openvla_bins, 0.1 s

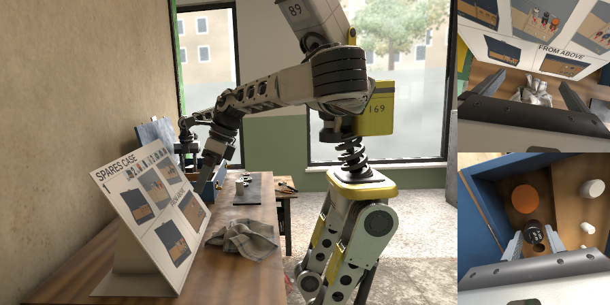R -180 72 1441, 6 98 20, 99 -4 -11, 46. L -64 72 804, -36 90 23, 11 -20 97, 110. Base. Camera 403, -6 -98 -19

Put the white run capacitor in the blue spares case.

131 117 122 128 128 128 106 128 128 128 128 128 128 255 128 128 128
